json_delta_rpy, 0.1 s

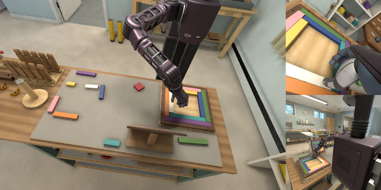R 510 -58 83, -2 -10 -99, 23 97 -10, 31, tips 13 17 105, 20 61 105, 5 61 105, -8 34 55, -18 33 50. Base. Camera 922 -235 665, -59 0 -81, -13 99 9

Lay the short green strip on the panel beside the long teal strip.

{"arm": {"position": {"x": 12.5, "y": 7.0, "z": -0.6}, "rotation": {"roll": 0.9, "pitch": -0.3, "yaw": -5.5}}}
